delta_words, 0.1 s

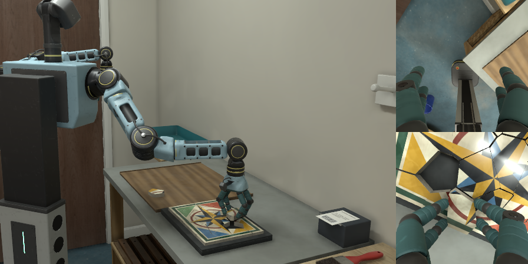R 133 585 1392, 0 100 0, -82 0 57, 36, tips 19 -27 130, 19 25 130, -19 30 131, -19 -31 131. L -432 309 2074, 0 100 0, 94 0 -34, 112, tips 19 66 131, 19 -66 131, -19 -66 131, -19 66 131. Base. Camera 636, 0 22 98, 100 -2 0

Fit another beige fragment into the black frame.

R right 2 up 1 away 1 tipaway 0 close 15t500504499i500491498m500485496r500516496 L right 0 tipaway 0 B500500500
